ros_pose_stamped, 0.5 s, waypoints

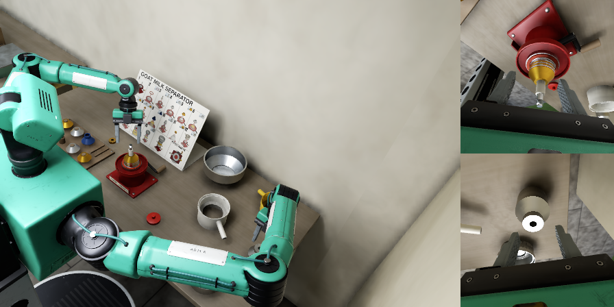R 529 -488 108, -27 -1 -96, 3 -100 0, 58. L 495 170 171, -30 -30 -91, 72 -69 -1, 69. Base. Camera -201 -720 1171, 63 38 -67, 62 -77 15
right_pose: {position: {x: 0.5290, y: -0.4882, z: 0.1078}, orientation: {x: 0.991, y: 0.013, z: -0.136, w: 0.004}}
right_gripper: {position: 0.0582}
left_pose: {position: {x: 0.4954, y: 0.1699, z: 0.1713}, orientation: {x: 0.898, y: 0.383, z: -0.200, w: 0.082}}
left_gripper: {position: 0.0687}
base: {forward: 0.0000, left: 0.0000, turn_left: 0.000}

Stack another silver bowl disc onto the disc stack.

right_pose: {position: {x: 0.5285, y: -0.4872, z: 0.1087}, orientation: {x: 0.991, y: 0.013, z: -0.136, w: 0.004}}
left_pose: {position: {x: 0.4329, y: 0.3394, z: 0.1146}, orientation: {x: 0.900, y: 0.381, z: -0.197, w: 0.083}}
left_gripper: {position: 0.0706}
base: {forward: 0.0000, left: -0.0001, turn_left: 0.000}
